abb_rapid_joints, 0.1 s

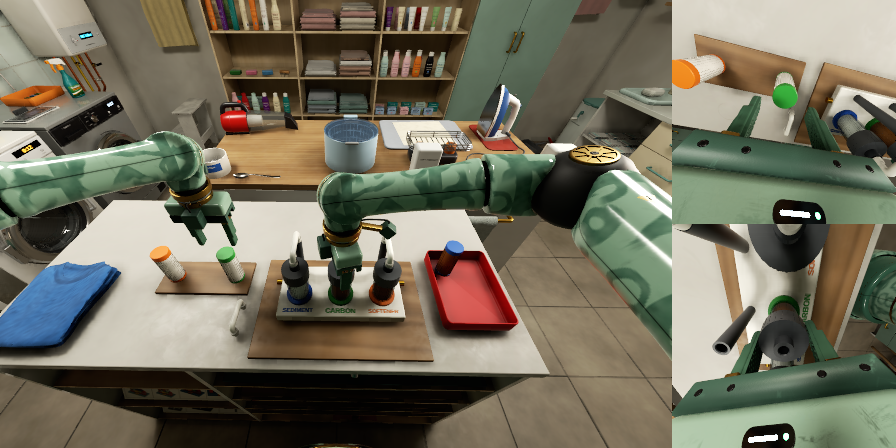R joints 93 12 -105 91 114 -89 1, 436 -8 131, 0 0 -100, -97 -25 0, 57. L joints 92 48 -97 92 118 -97 74, 500 273 163, 0 0 -100, -1 -100 0, 62. Torso joints 411. Base. Head 0 45. Camera 125 1 590, 71 0 -71, 1 -100 0
T_ROB_R: MoveAbsJ [92.6,11.5,-105.1,90.7,114.4,-88.7,0.9], vmax, fine, tool0;
T_ROB_R: g_MoveTo 56.8;
T_ROB_L: MoveAbsJ [91.7,47.7,-97.4,92.1,117.7,-97.0,73.6], vmax, fine, tool0;
T_ROB_L: g_MoveTo 62.1;
Set_torso [410.9];
Set_base [0.0,0.0,0.0];
Set_head [0.4,45.0];

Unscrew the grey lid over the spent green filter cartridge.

T_ROB_R: MoveAbsJ [89.4,12.2,-101.2,91.0,113.1,-93.5,-28.0], vmax, fine, tool0;
T_ROB_R: g_MoveTo 46.9;
T_ROB_L: MoveAbsJ [91.7,47.7,-97.4,92.3,117.7,-97.0,73.7], vmax, fine, tool0;
Set_head [0.3,45.1];
